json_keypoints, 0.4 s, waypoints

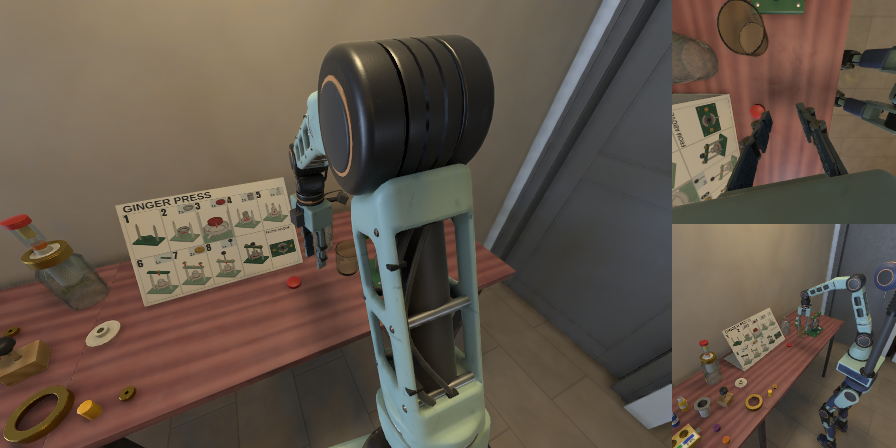R 487 54 1103, 0 -1 -100, -92 -40 0, 45. Base. Camera 4 114 1574, 78 -19 -60, -24 -97 0
{"arm": {"points": [486.1, 55.1, 1222.7, 516.4, 67.3, 1102.7, 456.7, 41.0, 1102.7]}, "base": [0.0, 0.0, 0.000]}

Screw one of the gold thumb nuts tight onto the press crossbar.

{"arm": {"points": [450.1, 194.1, 1188.8, 478.1, 211.7, 1068.9, 423.1, 176.5, 1068.7]}, "base": [0.0, 0.1, 0.000]}
